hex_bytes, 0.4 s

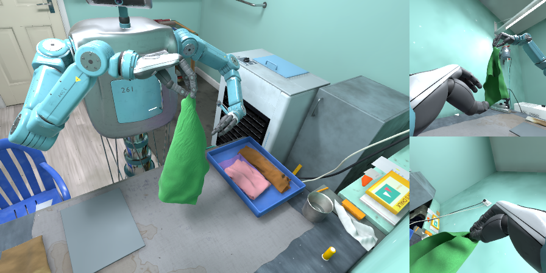R -8 284 511, 70 70 -13, 71 -67 22, 0, tips 14 38 125, 21 47 125, 2 47 126. L 100 567 720, -67 31 -68, -32 70 64, 36, tips 15 -22 124, 21 -72 125, 4 -72 125. Base. Camera 814, 6 64 77, 100 -9 0

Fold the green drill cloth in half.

7DF8587937C989D757FFF8008008008008008008008008007DA78591D8A6A0257E9FE800800800800800800800800800800800800
